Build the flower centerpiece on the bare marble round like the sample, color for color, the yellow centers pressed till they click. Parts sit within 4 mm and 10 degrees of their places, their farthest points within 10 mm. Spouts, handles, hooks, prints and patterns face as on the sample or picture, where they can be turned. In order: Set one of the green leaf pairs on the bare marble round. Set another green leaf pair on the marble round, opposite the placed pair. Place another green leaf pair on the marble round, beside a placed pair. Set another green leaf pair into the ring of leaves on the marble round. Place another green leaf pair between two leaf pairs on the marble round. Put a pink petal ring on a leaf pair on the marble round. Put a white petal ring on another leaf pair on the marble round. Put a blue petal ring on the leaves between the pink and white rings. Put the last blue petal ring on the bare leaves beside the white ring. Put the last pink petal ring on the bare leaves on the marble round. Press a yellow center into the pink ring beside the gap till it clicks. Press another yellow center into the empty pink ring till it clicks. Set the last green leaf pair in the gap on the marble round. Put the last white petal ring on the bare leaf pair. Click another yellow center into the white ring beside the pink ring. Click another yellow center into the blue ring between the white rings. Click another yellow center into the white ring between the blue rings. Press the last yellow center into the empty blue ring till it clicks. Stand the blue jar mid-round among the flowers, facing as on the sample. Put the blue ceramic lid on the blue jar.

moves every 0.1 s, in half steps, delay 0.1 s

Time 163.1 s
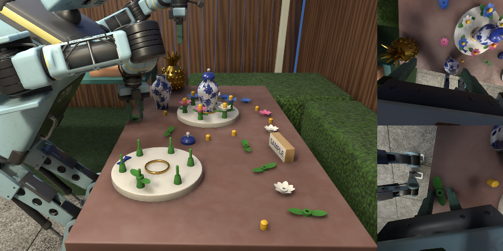C524 R448615527500600500592500540032e472533459 L491550581501600500498500400110e442525632

hold
R500500500500500500483
hold
hold
hold
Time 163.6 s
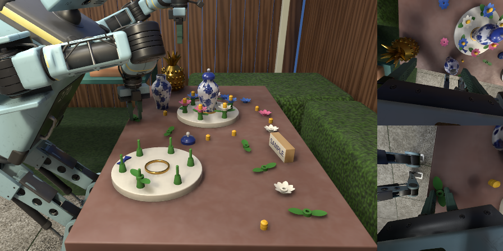C524 R448615527500600500592500540018e472533459 L491550581501600500498500400110e442525632

hold
R500500500500500500496
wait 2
R500484500
R503470495e496472491
R511460473e499464464
R522456445e501468434
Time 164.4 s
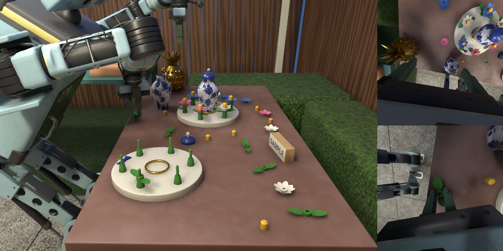C524 R449611526500600500592500540018e471531458 L491550581501600500498500400110e442525632

R532454422e502474406
R539458407500498500500e496478389
R542466402500494500500e488482388
R546472403500492500500
R548478401498492500500
